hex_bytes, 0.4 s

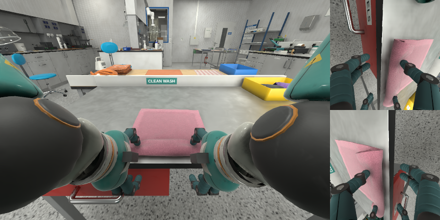R 78 253 189, -10 80 59, 1 59 -81, 67, tips 0 -43 146, 12 41 147, -12 42 147. L -76 254 189, 11 81 57, -1 -57 82, 67, tips 0 43 146, 12 -42 147, -12 -42 147. Base. Head 0 30. Camera 1063, 0 50 87, 100 0 0

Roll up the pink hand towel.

8058318438507FE7FA76D8008008008008008008008008008047D48487B37FF808768800800800800800800800800800800800800800800
